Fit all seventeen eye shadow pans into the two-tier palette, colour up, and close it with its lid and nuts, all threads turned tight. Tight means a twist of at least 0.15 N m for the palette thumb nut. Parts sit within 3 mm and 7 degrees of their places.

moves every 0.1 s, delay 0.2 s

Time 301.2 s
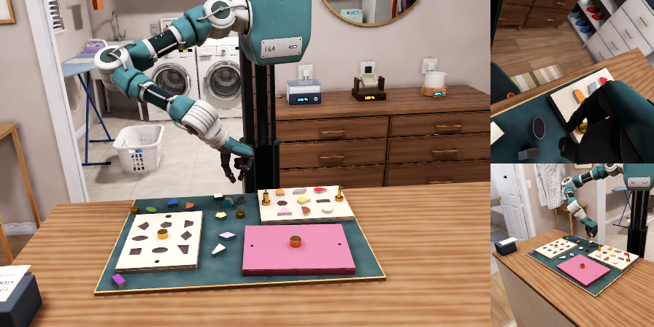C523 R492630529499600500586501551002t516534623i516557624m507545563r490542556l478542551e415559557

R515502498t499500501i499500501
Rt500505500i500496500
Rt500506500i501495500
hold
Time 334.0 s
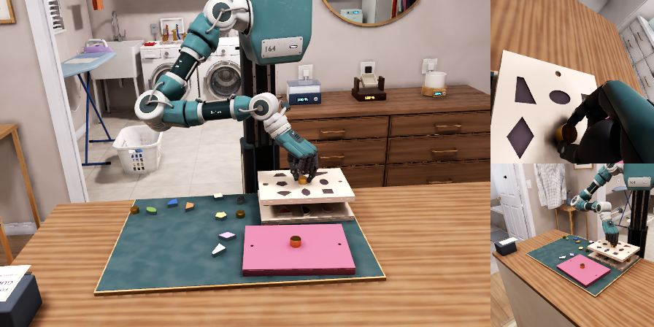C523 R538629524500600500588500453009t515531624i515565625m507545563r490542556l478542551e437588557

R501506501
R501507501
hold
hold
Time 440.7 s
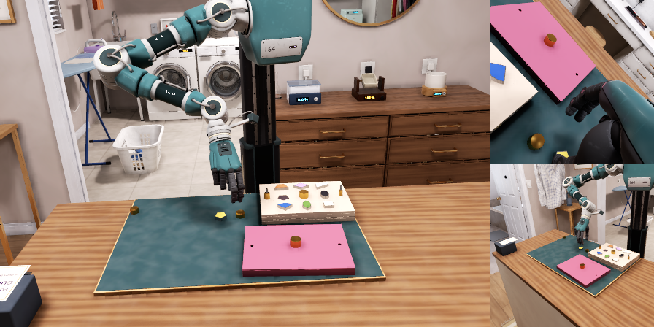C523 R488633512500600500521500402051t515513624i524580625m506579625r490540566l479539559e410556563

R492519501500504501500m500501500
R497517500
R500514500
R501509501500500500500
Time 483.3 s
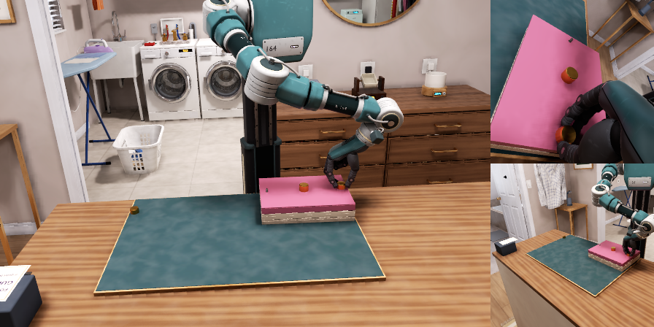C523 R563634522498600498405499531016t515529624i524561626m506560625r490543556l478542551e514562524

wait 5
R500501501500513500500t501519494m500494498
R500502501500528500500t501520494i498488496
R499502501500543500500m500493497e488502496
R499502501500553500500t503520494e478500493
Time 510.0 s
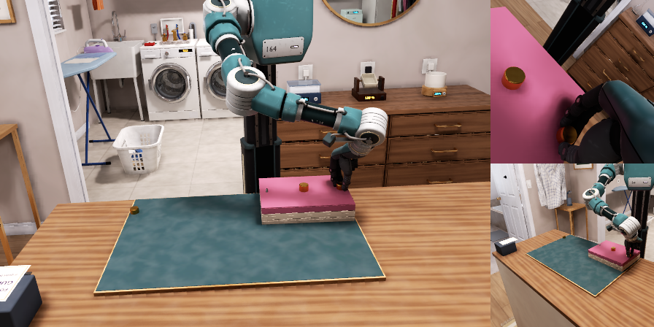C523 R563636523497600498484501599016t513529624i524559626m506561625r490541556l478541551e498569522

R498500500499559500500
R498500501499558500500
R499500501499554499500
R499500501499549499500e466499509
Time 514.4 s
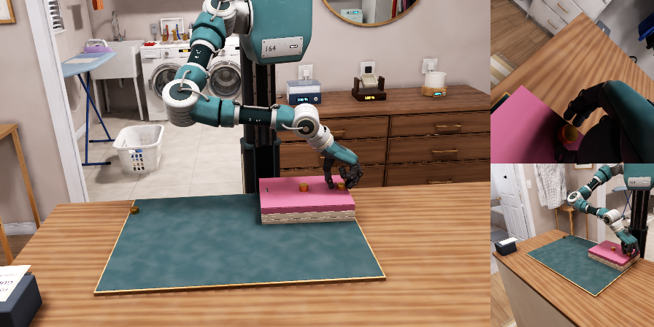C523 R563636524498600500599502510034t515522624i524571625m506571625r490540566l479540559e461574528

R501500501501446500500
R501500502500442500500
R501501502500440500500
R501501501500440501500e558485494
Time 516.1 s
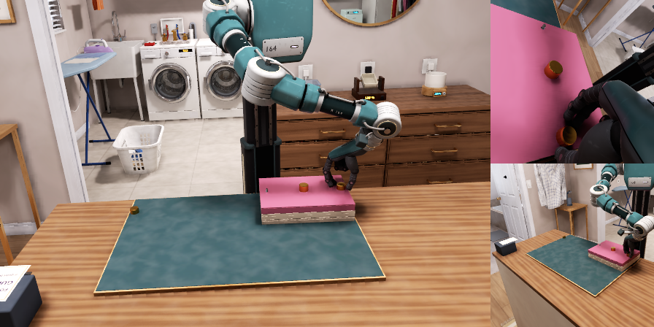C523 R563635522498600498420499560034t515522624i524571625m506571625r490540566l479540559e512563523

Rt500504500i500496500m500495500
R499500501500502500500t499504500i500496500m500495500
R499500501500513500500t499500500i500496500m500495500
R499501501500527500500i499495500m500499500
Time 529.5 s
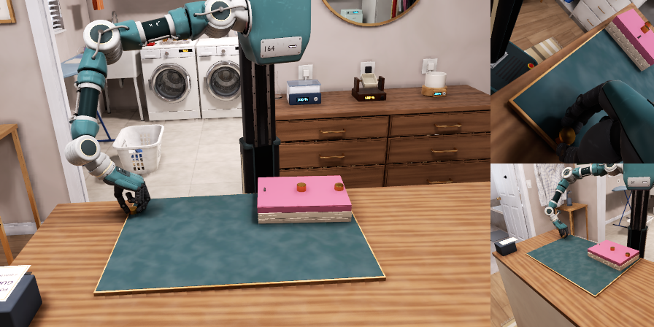C523 R417648528498600501597501525018t515527624i524560625m507559625r490541563l479539557e405540568

R501497500r500500497l500500498
R502485500l500500498
R504472500500498500500t500511497r500501497l500501498
R512459499500492500500
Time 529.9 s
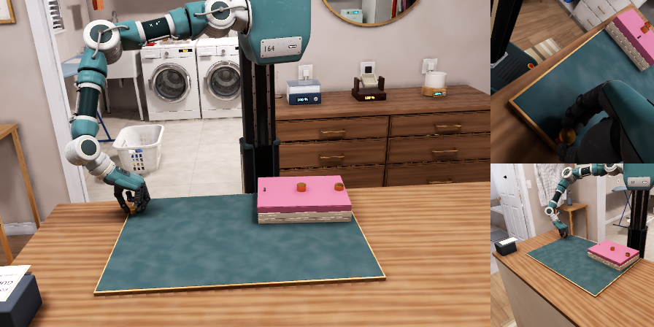C523 R417648528498600501597501525017t515527624i524560625m506558625r490540559l479540554e405540568

R524453499500484500500
R538457498500475500500r499501499l500501499
R550467498500468500500t501513497i499493498m500495497
R557479497501463500500t502515496i499492498m500494497r499501499
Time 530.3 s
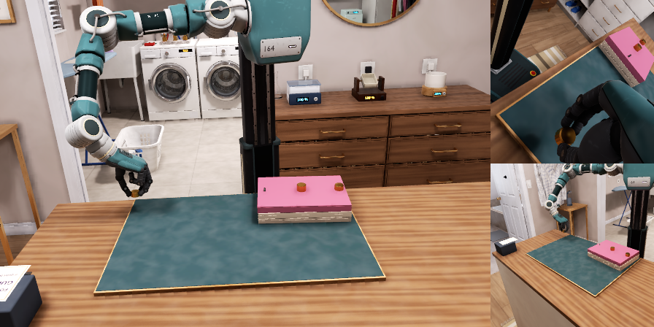C523 R421635528499600501595501532017t514527624i524560625m506558625r491541557l479541552e403530572

R560488497501461500500t502516496m499493497r500501499
R562495496500460500500i498492497m499493497
R563498497500460500500
R563500497500459500500i498491497
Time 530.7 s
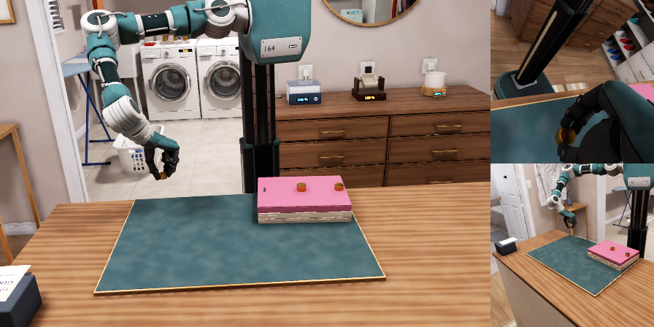C523 R445622527498600500564501577016t514528624i524560625m506558625r490542556l478541551e404535568

R563500498501459500500e535541456
R563501498501459500500e542536454
R563501498500460500500e549527452
R564501499500460500500e554512449
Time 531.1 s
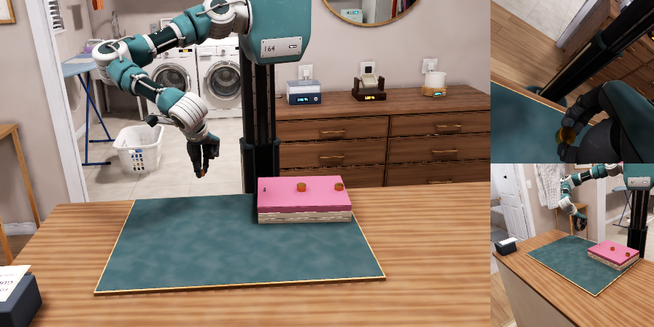C523 R470621526498600500510500599016t514528624i523560625m506558625r490543556l478541551e416554552

R562501499500460500500e559497447
R556502499500463500500e558487452
R547505500500469500500e553483462
R530511501500481500500e538484475
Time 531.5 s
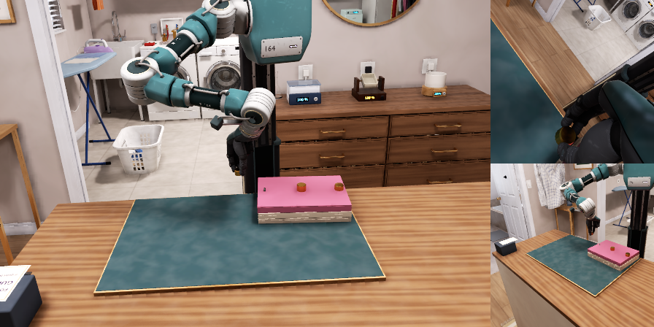C523 R496621525498600499453500588016t514528624i523560625m506558625r490543556l478541551e439561531

R514515501500491500500e521489487
R504511501e508494495
R501505501
hold
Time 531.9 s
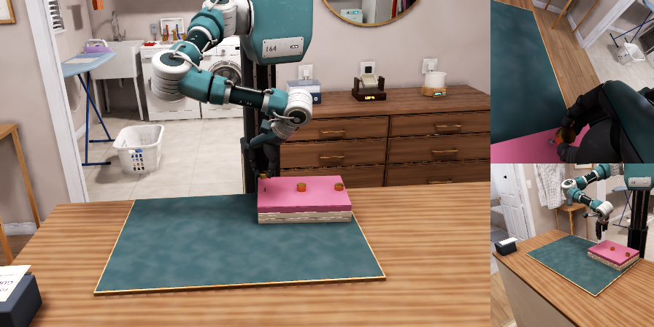C523 R510625525497600499428499569016t514528624i523560625m506558625r490543556l478541551e457555520

hold
hold
hold
R501500502
hold
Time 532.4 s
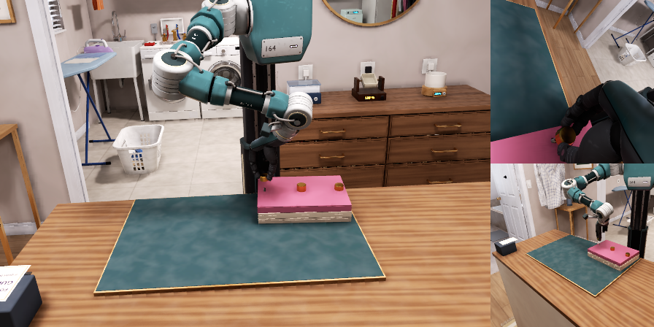C523 R510626525498600499428499569016t514528624i523560625m506558625r490543556l478541551e457555520

R501500502
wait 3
R501503501
R501505502
R501507502
R500507502t501515496i499490496m500494498
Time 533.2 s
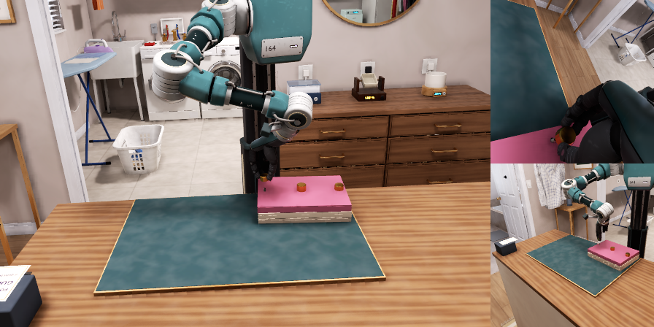C523 R510627525498600499428499569016t514528624i523560625m506558625r490543556l478541551e457555520

R500507502
R501506502
R501506501
R501506501
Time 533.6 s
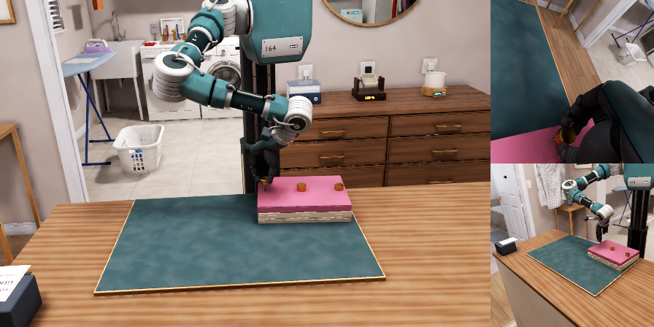C523 R510629525498600499428499569016t513528624i524559625m506558625r490543556l478541551e458557520

R500507501
R501506501
R501504501
R501502501
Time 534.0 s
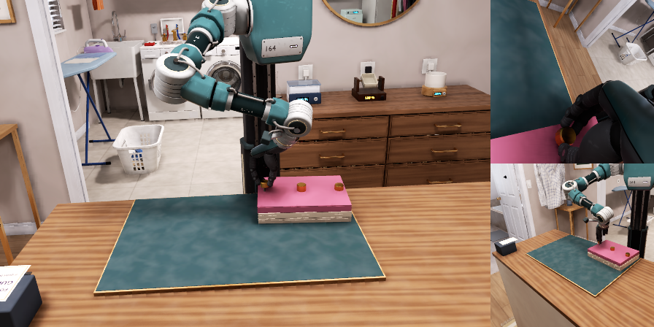C523 R510632525498600499428499569016t513528624i524559625m506558625r490543556l478541551e458558521

R500502501500501500500
hold
R501501501t504515496m500493497
R502501502
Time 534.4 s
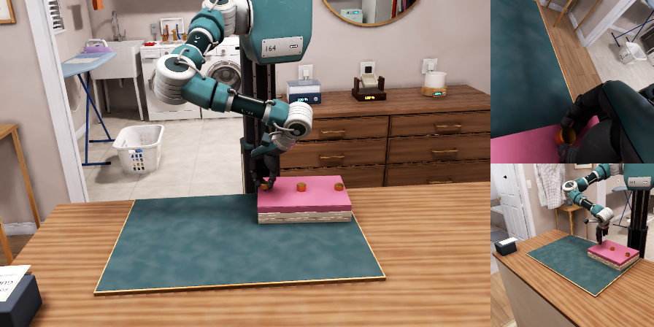C523 R510633525498600499428499570016t513528624i524559625m506558625r490543556l478541551e458558521

R501501503
R500501502
R499501500
R500502500
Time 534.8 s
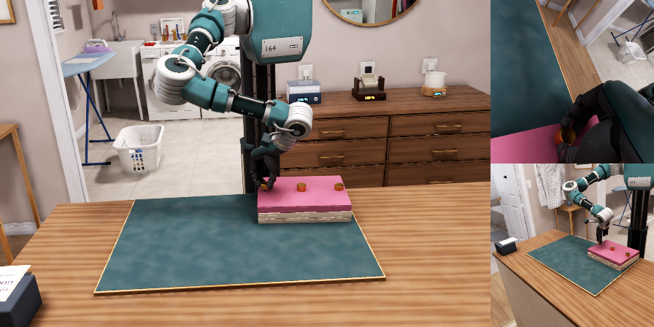C523 R510633526498600499428499570016t514528624i524559625m506558625r490543556l478541551e459559521

R501503501
R502504501
R501504501
R501503501
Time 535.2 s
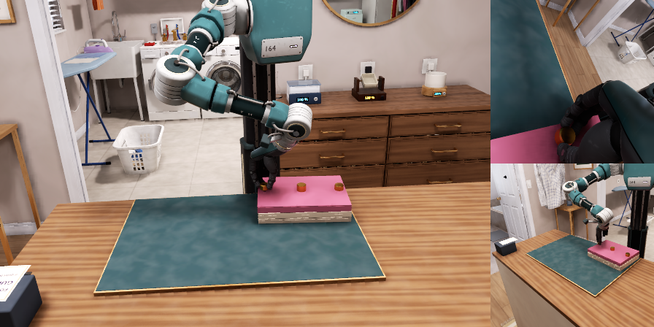C523 R510634525498600499428499570016t514528624i524559625m506558625r490543556l478541551e458559521

R501502501
hold
hold
R502500500500513500500
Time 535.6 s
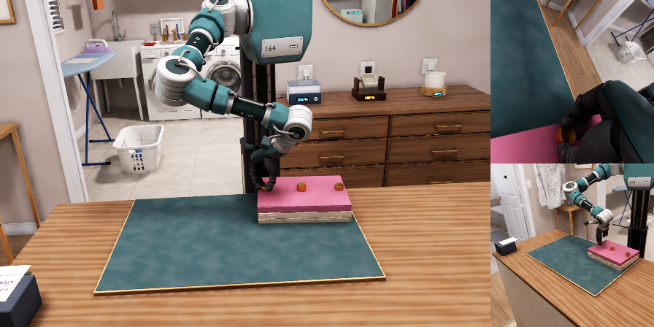C523 R510635525498600499428499570016t515528624i524559625m506558625r490543556l478541551e459559521

R502501499500528500500t502512497i498492497m500496498
R501501499499543500500t502513497i498491497m499495498e476500510
R501501499499553500500t503515496i498490497m499493497
R501501499499559500500t503517495i498489496m499492496
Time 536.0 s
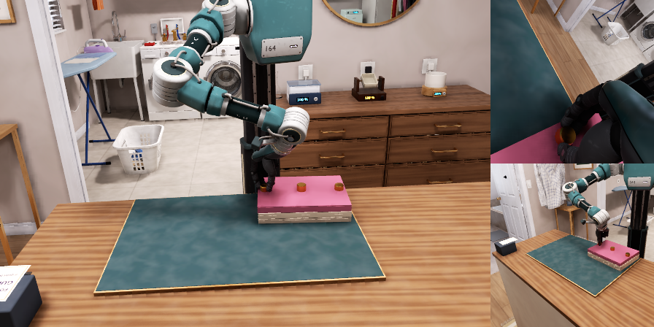C523 R510635525498600500449499586016t514528624i524560625m507558625r490543556l478541551e456560522

R501501499500560499500t504517495e457496524
R500501499499560499500
R500501500499560500500
R500501500500561500500e457487533
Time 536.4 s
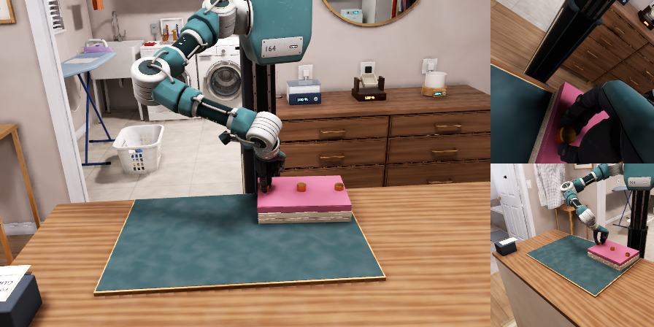C523 R511635526498600500528501596016t514529624i524560625m506558625r490543556l478541551e442561529

R499501500500559500500
R499500500499552499500
R499500501499545499500
R499501501500541500500
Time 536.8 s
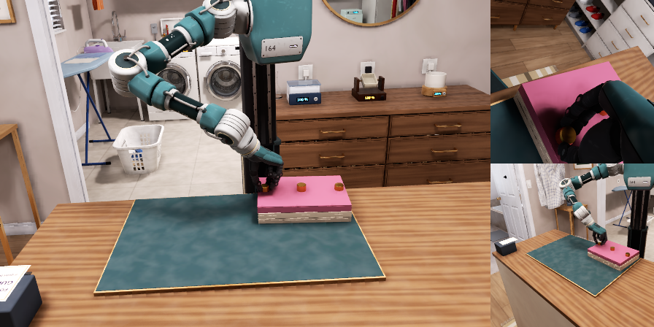C523 R511635526498600501590502543016t514529624i524560625m506558625r490543556l478541551e426557541

R500501502500539500500e485499521
R500501502500538500500e487511527
R500500503500538500500e490518529
R500501503500539500500
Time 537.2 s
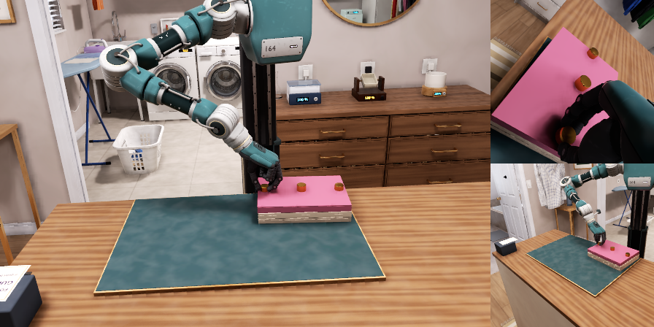C523 R511635525499600501599501487016t514529624i524560625m506558625r490543556l478541551e418555550

R500501503499541500500t505517495i497488495
R501500503499542500500
R501500503500548500500
R501500502500555500500
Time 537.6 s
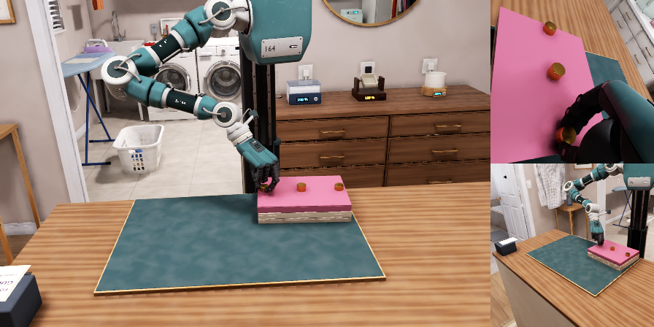C523 R511635525500600501577501437016t513529624i524560625m506559625r490543556l478541551e416564560

R501500502500560500500
R501500502500559501500
R502500503500547501500e544544508
R502500503500532501500
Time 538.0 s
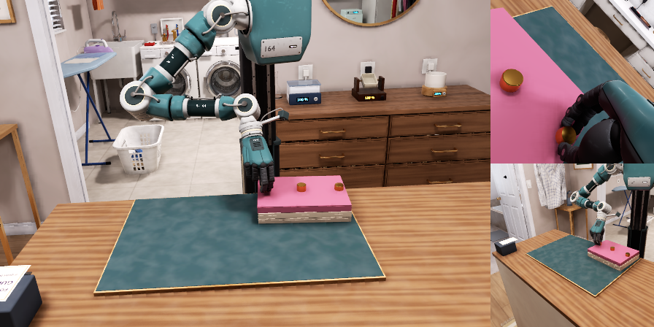C523 R512635525501600500511500401016t514529624i523560625m506558625r490543556l478541551e425583567

R502500502500522500500
R502500502500518500500
R503500502500511500500
R503500502
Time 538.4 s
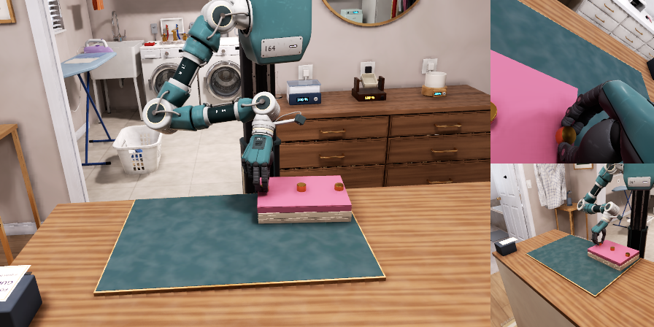C523 R512635525501600499467500406016t514529624i523560625m506558625r490543556l478541551e439597571

R503500502500501500500
hold
hold
R501501501500500500500
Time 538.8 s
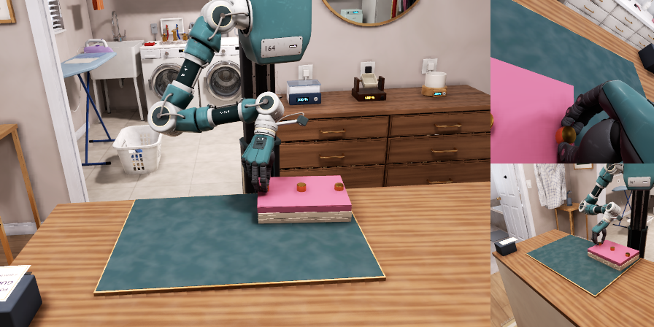C523 R512635525500600499461499408016t514529624i523560625m506558625r490543556l478541551e442599572

hold
hold
hold
R501501500
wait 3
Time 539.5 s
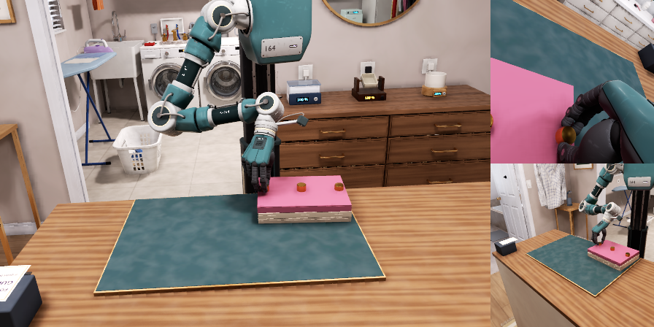C523 R512635525500600499461499408016t514528624i523560625m506558625r490543556l478541551e442599572

hold
R501501501t502509498i499494498m500496499
R502500502t499500500i500499500m500499500
R503500502t500499500i500501500m500501500
Rt500498500i500501500m500501500
Rt501498499i500501499m500502499
Rt500497500i500502500m500502500
Rt500495500i500507500m500510499r500500503l500500502
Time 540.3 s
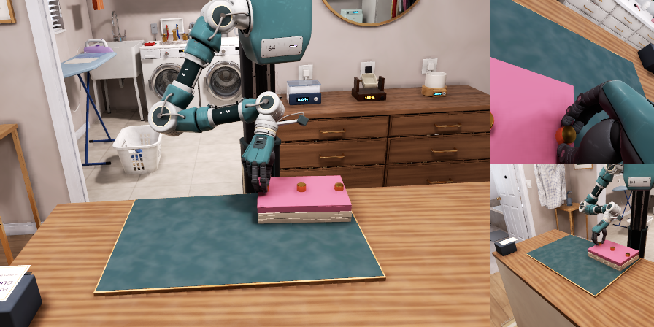C523 R512634525500600499461499408020t514526624i524563625m506561626r490543556l478541551e442599572

Rt500497500i500509500m500512499r500499503l500499503
Ri500506500m501509499r500498507l501498506
Rt501500500m501502500r500499504
R500500500500493500500l500500503
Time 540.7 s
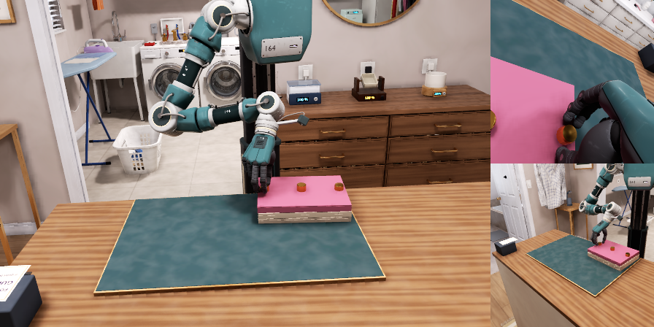C523 R512634525500600499461499408033t514522624i524570625m506571624r490542558l478541553e443599572

R501500499500481500500m500498501r500500502l500500502
R501501499500466500500
R500501500500452500500r500500502l500500502e451453487
R500501501500443500500r500500502l500500501
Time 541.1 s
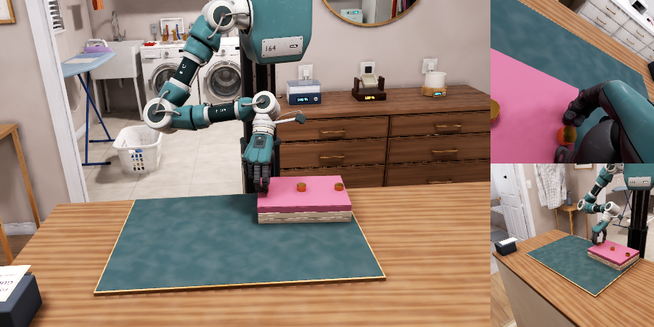C523 R512634525500600499478499402034t515522624i524571625m506571625r490541563l478540558e439597571

R501501501500440500500
R502500501500444500500l501499501
R502500500500451499500r500499501
R501501500501456499500
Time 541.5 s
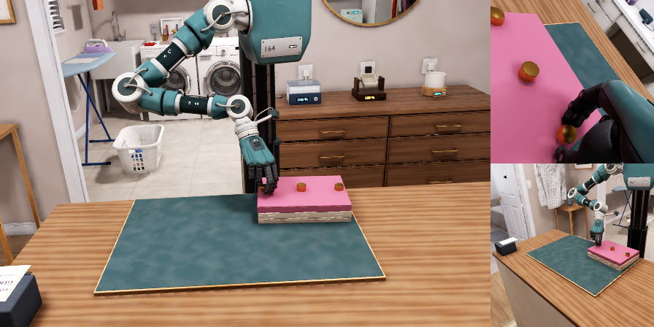C523 R511635526499600500554501416034t515522624i524571625m506571625r490541565l478540559e420576565

R500501500501459499500
R501500499500461499500e500472477
R502500499500462499500e505474473
R501501499500463500500e508478473
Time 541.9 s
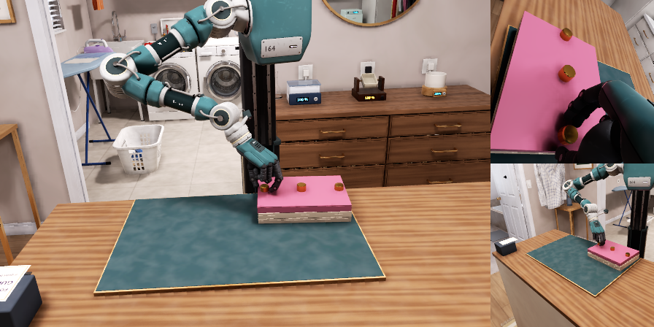C523 R511635526499600501593502463034t515522624i524571625m506571625r490540566l479539560e416562558

R501501499500462500500
R502501500500461500500
R502500501500457500500
R502500501500450500500
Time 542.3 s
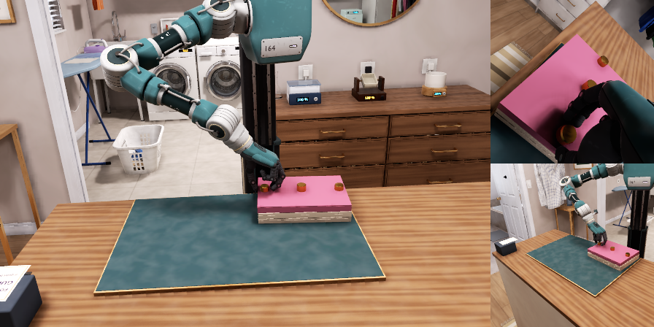C523 R510635526498600500600502509034t515522624i524571625m506571625r490540566l479539560e419555548

R501500501501444500500
R501501501501441500500
R501501501500440500500e541505468
R501501501500440501500
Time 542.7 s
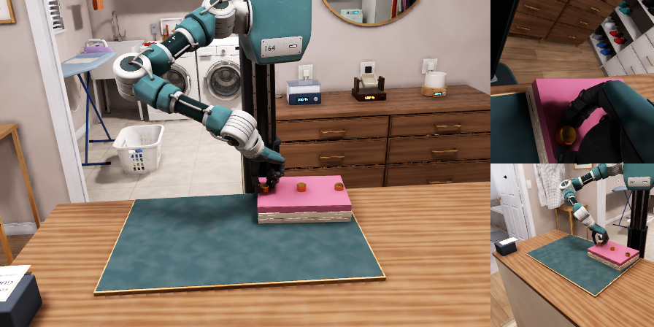C523 R511635525498600500563501578034t515522624i524571625m506571625r490540566l479539560e430559538

R500501501499440501500
R500501501499440501500e538497477
R500501501499447501500
R501501500500461501500
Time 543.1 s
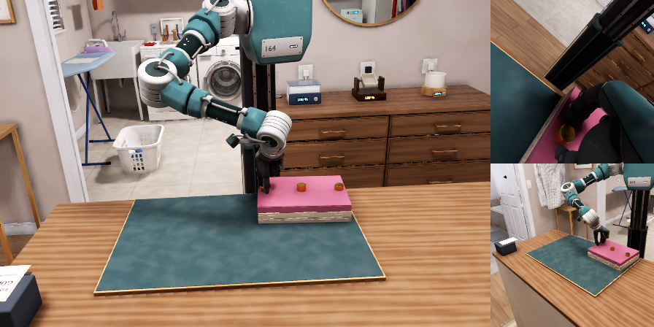C523 R510635525499600499482500598034t515522624i524571625m506571625r490540566l479539560e447561527

R500502501500473501500
R500501501499480501500
R501501501499486500500
R501501501500493500500
